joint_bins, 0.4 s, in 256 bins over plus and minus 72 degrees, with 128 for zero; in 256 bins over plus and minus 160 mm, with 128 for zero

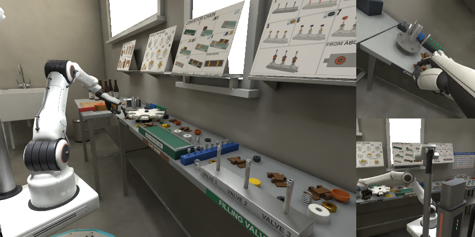R joints -50 28 77 -61 79 63, 582 440 15, 1 0 -100, 93 -37 1, 0, tips 46 111 134, 40 157 172, 7 57 91, -14 53 83, -31 53 77. Torso joints 267. Base. Camera -106 -788 364, 72 64 -25, 67 -75 1

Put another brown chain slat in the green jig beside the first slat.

125 135 117 127 134 126 0 128 128 128 128 128 128 128 128 128 128 128 128 128 128 128 128 128 128 128
